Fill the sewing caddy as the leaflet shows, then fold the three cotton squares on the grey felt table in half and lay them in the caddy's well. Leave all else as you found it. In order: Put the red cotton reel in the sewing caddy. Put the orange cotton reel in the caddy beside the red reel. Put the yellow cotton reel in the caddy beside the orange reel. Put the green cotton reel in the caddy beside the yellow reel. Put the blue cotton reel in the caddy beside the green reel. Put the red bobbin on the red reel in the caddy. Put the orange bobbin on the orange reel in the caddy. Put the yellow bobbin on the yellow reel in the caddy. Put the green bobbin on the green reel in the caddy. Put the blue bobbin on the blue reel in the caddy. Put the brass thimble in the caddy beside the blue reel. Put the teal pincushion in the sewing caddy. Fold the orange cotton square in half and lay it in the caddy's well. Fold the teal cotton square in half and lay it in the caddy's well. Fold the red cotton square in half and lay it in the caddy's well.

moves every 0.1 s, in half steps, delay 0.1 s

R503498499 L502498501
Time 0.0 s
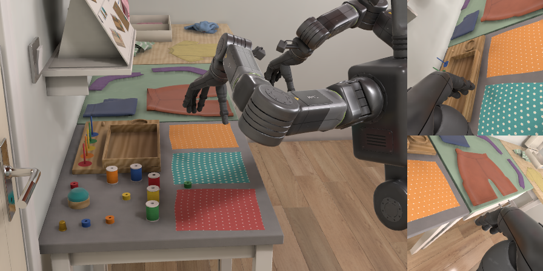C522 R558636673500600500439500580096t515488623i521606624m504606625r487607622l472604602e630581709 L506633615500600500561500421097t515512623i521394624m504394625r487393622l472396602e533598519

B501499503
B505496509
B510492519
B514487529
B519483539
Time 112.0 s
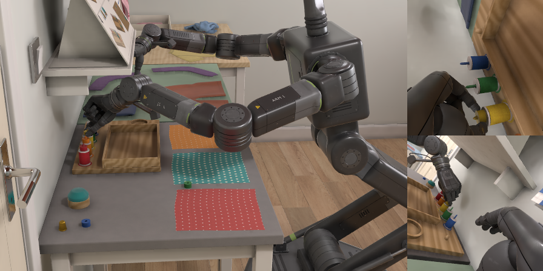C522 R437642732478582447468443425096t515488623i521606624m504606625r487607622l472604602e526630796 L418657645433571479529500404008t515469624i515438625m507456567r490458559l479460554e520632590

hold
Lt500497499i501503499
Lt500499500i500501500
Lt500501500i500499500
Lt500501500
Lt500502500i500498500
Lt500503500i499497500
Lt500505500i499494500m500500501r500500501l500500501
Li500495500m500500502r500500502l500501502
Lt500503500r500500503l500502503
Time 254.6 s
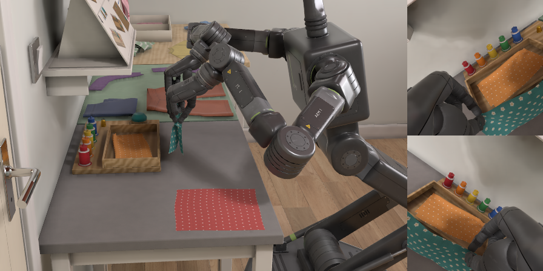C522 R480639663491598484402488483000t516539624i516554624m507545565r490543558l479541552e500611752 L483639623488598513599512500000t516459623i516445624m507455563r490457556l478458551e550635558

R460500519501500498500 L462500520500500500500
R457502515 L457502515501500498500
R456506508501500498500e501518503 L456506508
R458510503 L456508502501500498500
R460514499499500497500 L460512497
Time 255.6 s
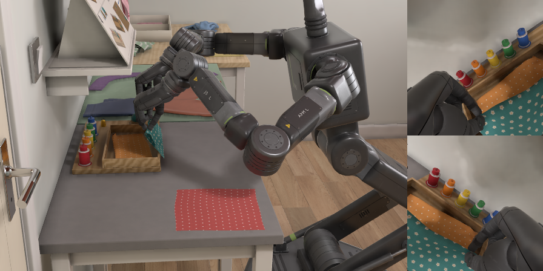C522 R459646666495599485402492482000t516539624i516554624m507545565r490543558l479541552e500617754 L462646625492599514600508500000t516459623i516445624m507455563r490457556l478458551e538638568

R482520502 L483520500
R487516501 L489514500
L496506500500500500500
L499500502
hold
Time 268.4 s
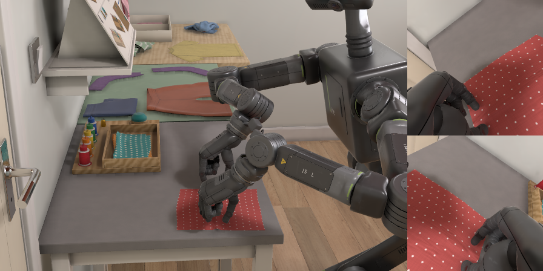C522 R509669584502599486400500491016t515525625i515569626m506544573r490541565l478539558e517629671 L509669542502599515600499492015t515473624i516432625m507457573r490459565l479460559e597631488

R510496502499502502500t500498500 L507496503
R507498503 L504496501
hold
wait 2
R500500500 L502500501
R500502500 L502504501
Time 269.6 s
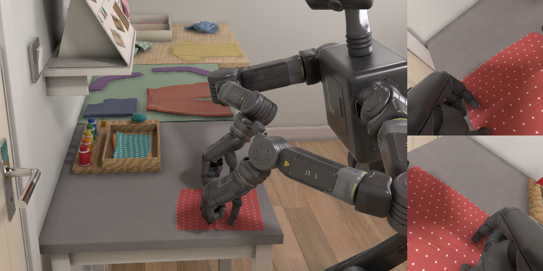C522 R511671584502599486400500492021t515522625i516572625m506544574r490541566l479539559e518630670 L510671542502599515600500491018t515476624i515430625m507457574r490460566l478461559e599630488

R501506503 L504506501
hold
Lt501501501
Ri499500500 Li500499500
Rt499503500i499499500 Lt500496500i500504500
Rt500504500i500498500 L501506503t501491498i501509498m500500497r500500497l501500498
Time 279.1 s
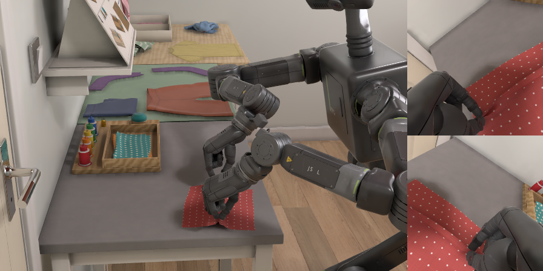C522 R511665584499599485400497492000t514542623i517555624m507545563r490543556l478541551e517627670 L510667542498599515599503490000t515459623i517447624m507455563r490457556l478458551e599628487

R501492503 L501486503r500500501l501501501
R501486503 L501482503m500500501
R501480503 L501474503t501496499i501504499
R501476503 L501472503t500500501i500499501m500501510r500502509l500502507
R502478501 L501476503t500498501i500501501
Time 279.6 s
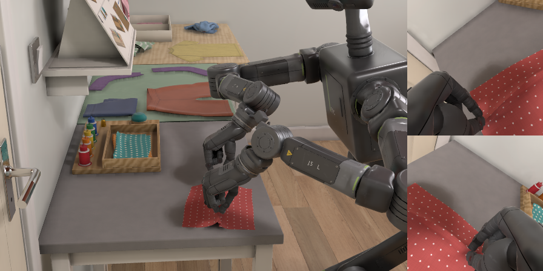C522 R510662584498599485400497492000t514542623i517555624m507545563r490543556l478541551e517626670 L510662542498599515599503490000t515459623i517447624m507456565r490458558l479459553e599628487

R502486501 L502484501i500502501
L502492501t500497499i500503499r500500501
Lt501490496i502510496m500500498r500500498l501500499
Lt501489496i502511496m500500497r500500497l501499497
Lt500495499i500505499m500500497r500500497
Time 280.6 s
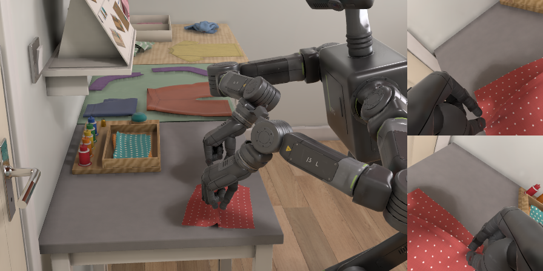C522 R510660584498599485400497492000t514542623i517555624m507545563r490543556l478541551e517624669 L510661543499599516600502492000t515464624i516442626m507457573r490460564l479460557e597628488

L499510508503494499500
L500512506503494499500
L500512504501494498500l500501501
L502514505501494498500
L502514505
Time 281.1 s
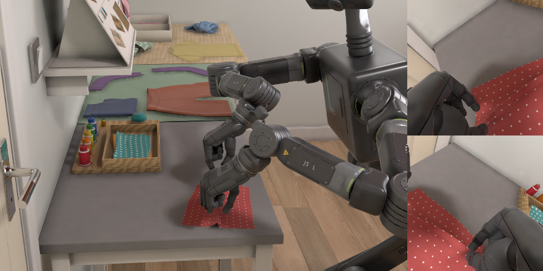C522 R510660584498599485400497492000t514542623i517555624m507545563r490543556l478541551e517624669 L509664544500599517600501497011t515471624i515435626m507457574r490460566l479461560e596631488

L500514504
L501514503
L501514503
L501512503
L501510503
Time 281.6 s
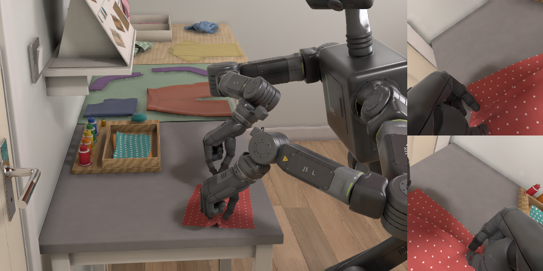C522 R510660584498599485400497492000t514542623i517555624m507545563r490543556l478541551e517624669 L509669544500598517600501498011t515471624i515435626m507457574r490460566l478461560e596632488

L502508501
L502506501
hold
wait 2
Lt500498499i500503499
Lt501492498i501508498m500500498r500500499l501499498
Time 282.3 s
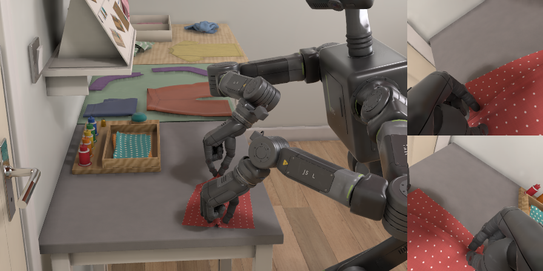C522 R510660584498599485400497492000t514542623i517555624m507545563r490543556l478541551e517624669 L509671544500599517600501498011t515471624i515435626m507457574r490460566l478461560e597632488

Lt501487497i501513496m500500497r500500497l501500497
Lt501488497i502512496m500500497l501500497
Lt499505502i499494502m500500502r500500501l500500501
Lt500505501i499495502
Lt500499500i500501500m499500500r500499500l500499500
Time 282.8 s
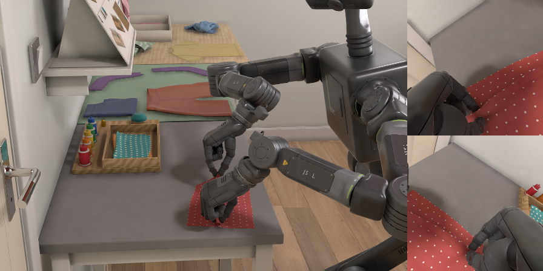C522 R510660584498599485400497492000t514542623i517555624m507545563r490543556l478541551e517624669 L509671544500598517600501498000t515464623i516443624m507457573r490460565l479461558e597632488

Lt501489497i502511497m500500497r500500497l500500497
Lt499502501i499497501m500500501r500500501l500500501
Lt499501502i499498502
Lt500501501m500500502
Lt501493498i501507498m500500498r500500498l500500499
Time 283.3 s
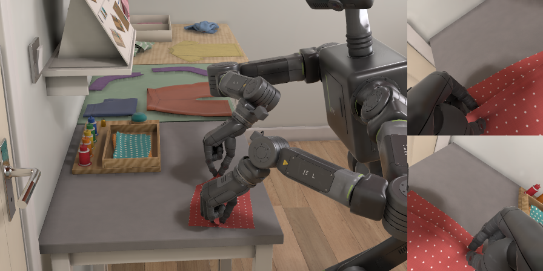C522 R510660584498599485400497492000t514542623i517555624m507545563r490543556l478541551e517624669 L509671544500598517600501498000t515463624i516443625m506457574r490460566l479461559e597632488

Lt500499500i500501500m499500500r499500500l500501500
Lt500498501i500502501m500500501r500500501l500500501
hold
Lt500497501i501504500
Lt500495500i501506499
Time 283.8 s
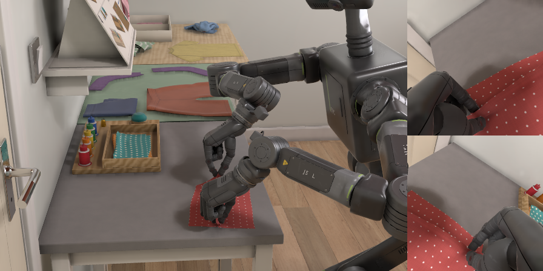C522 R510660584498599485400497492000t514542623i517555624m507545563r490543556l478541551e517624669 L509671544500598517600501498000t515461625i516446626m506457574r490460566l478461560e597632488

Lt500493499i501507498
L501498503
Lt500493498i501508498m500500499r500500499l501500499
Lt501487495i502513496m500500497r500500497l501500497
Lt501481493i503518493
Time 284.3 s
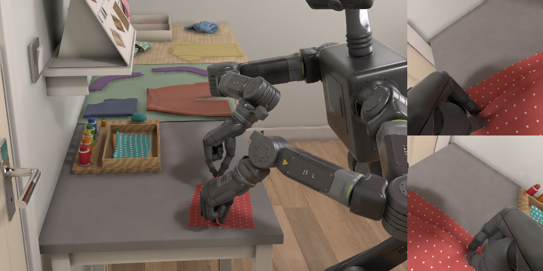C522 R510660584498599485400497492000t514542623i517555624m507545563r490543556l478541551e517624669 L509671544500599517600501498000t515460626i516446626m506457574r490460566l479461559e597632488

Lm500500497r500500497l500500497
Lt501482493m500500497r500500497l500500497
Lm500500497
Lm500500497r500500497l501499498
Lm500500497l501499498
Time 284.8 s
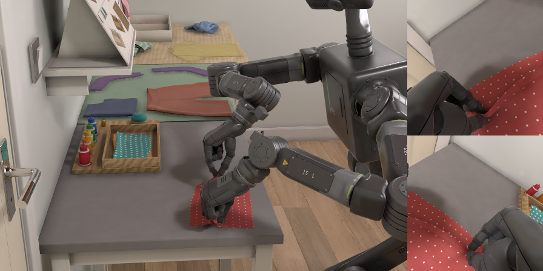C522 R510660584498599485400497492000t514542623i517555624m507545563r490543556l478541551e517624669 L509671544500598517600501498000t516459625i523448626m506457569r491460561l479461555e597632488

Lm500500497r499500497l500499498
L502494501500502500500m500500497l500500498
L502490501499504502500m500500497r500499498l500499498
L502484501499504504500m500499498
L504480501500506504500l500499499
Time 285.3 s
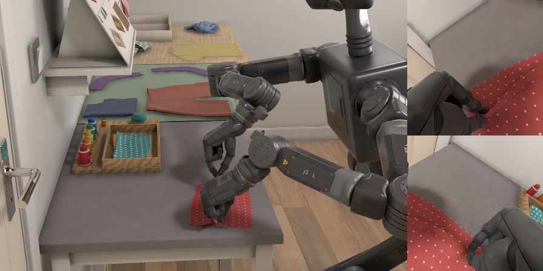C522 R510660584498599485400497492000t514542623i517555624m507545563r490543556l478541551e517624669 L509670544499599517600501496000t515459625i523448626m507456564r490459557l479459552e597632488

L503476499501506503500m500499499r499499499
L503476499499504502500
L502476501499502502500r499499499
L502476501r500498499
L503476499
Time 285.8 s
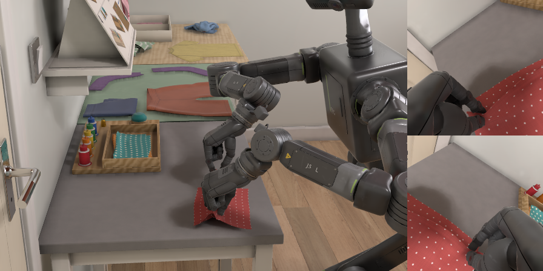C522 R510660584498599485400497492000t514542623i517555624m507545563r490543556l478541551e517624669 L509665544498598517600504493000t515458625i523448626m506455563r490458556l478458551e598630488

L503478499
L502482501
L502486501
hold
hold
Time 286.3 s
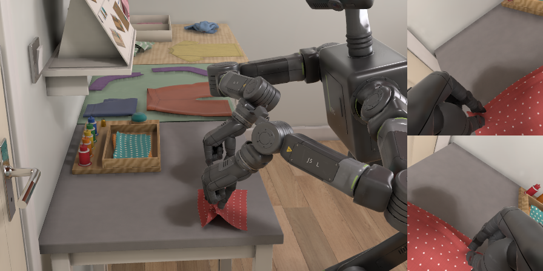C522 R510660584498599485400497492000t514542623i517555624m507545563r490543556l478541551e517624669 L510660543498598517600504493000t515458625i523448626m507455563r490457556l478458551e598628487

hold
R501482503499500502500 L501482503
R501466503499500504500 L501466503499500502500
R499450502500500506500e496456499 L499450504500500504500
R497444503500498506500e496438500 L499444504500500506500
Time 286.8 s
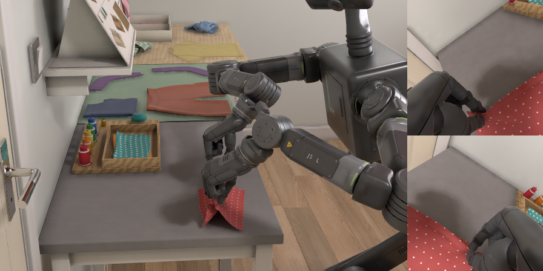C522 R510656584496599485400495492000t514542623i517555624m507545563r490543556l478541551e517623669 L509656543497598517600504493000t515458625i523448626m507455563r490457556l478458551e597628487

R491446505500498506500e498446506 L496444505500500506500
R490454509e499468508 L494454509500500504500
R484462519499498504500e499480519 L486460518
R478468530 L482466529499498502500
R472472543499498502500 L476470544499498502500
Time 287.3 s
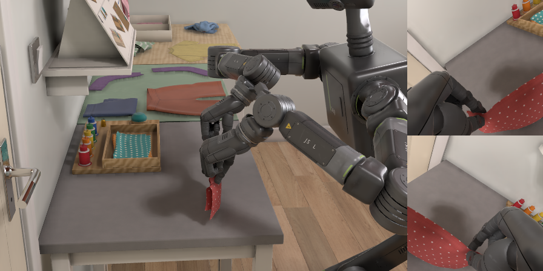C522 R507644586492598484401491491000t514542623i517554624m507545563r490543556l478541551e516612672 L507645546493598518599508493000t515458625i523448626m507455563r490457556l478458551e592628488

R471476553499496502500 L474476554499496502500
R472482556 L475482557499496502500t502484494
R474486556 L477486558
R477492553500498500500 L481490555499498502500
R478494550500496500500e507498554 L484494552499498502500i497516493
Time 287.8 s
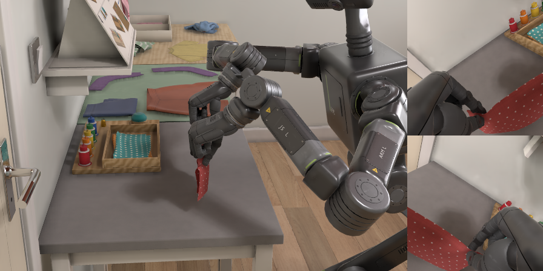C522 R499640599492598484401490489000t514542623i517554624m507545563r490543556l478541551e516611686 L500640559491598517599510496000t514458624i523448626m507455563r490457556l478458551e574634496

R480496552 L484496552
R481496553 L483496554500498500500
R483496555500498500500 L484496556500498500500
R483496555 L486494557
R483496555 L486496557499498502500
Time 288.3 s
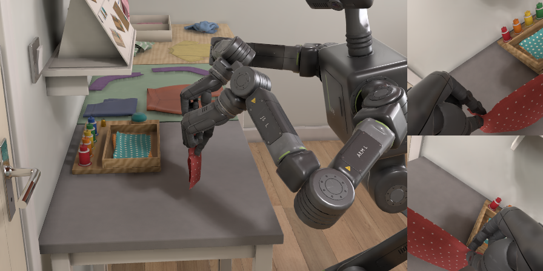C522 R494639613492598484402490486000t514542623i517554624m507545563r490543556l478541551e519612700 L496639572490598517599510498000t513458624i522450626m507455563r490457556l478458551e560636505

R483496554500498500500 L487496555500496500500
R483496555 L487496555
R484498556500498500500 L486496557500498500500
R484498556500498500500 L486498557
R484498556 L487496555499498502500e462492541
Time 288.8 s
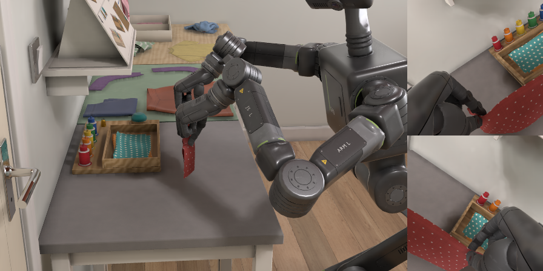C522 R489639627492598484402490485000t514542623i517554624m507545563r490543556l478541551e524614714 L492639587490598517599510500000t511457624i522450625m506455563r490457556l478458551e548637516

R483496555500498500500 L487498555
R483496554 L487496555
R485496554 L487498555500498500500
R485498554 L487498555
R484498556 L487498555
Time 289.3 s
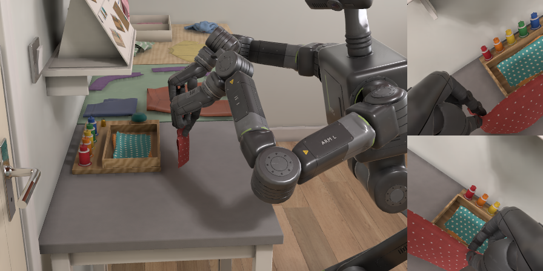C522 R485639641493598484402490484000t514542623i517554624m507545563r490543556l478541551e531616726 L488639601490598516599510501000t511457624i522450625m506455563r490457556l478458551e539635528

R486498557 L487498555
R486498557 L486498557
R487498555 L486498557
R485498554 L486498552
R483498549 L484498547e485486539
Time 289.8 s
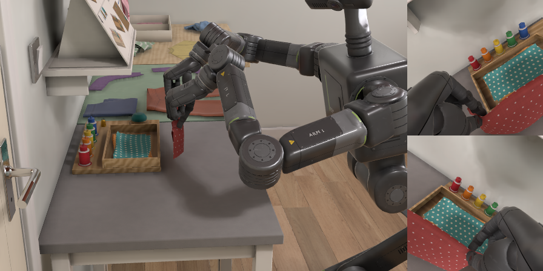C522 R481639656493598483402490484000t514542623i517554624m507545563r490543556l478541551e539617736 L484639616490598516599510501000t511457624i522450625m507455563r490457556l478458551e533634541

R479498543 L479498543e486474531
R474498539 L472498538e486466525
R463500533501498498500 L462500530501500498500e487474527
R453502527 L454502523e491486529
R449508510501500498500 L451508511503500499500
